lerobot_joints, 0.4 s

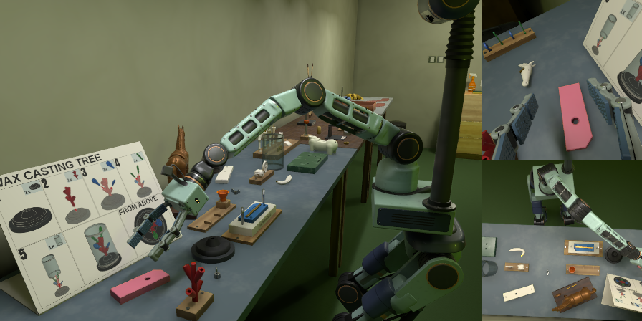R joints -23 58 29 67 14 11 133, 623 597 111, 37 72 -59, 89 -45 0, 79. Torso joints 274. Base. Camera 159 1335 554, 28 -92 -27, -96 -29 -1
{"j1.pos": -23.4, "j2.pos": 57.9, "j3.pos": 29.3, "j4.pos": 67.1, "j5.pos": 14.0, "j6.pos": 10.7, "j7.pos": 133.3, "grip.pos": 57, "t1.pos": 274.1, "forward.pos": 0.0, "left.pos": 0.0, "turn_left.pos": 0.0}

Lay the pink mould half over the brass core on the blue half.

{"j1.pos": -24.8, "j2.pos": 62.3, "j3.pos": 28.5, "j4.pos": 64.0, "j5.pos": 14.4, "j6.pos": 7.6, "j7.pos": 132.7, "grip.pos": 58, "t1.pos": 274.2, "forward.pos": 0.0, "left.pos": 0.0, "turn_left.pos": 0.0}
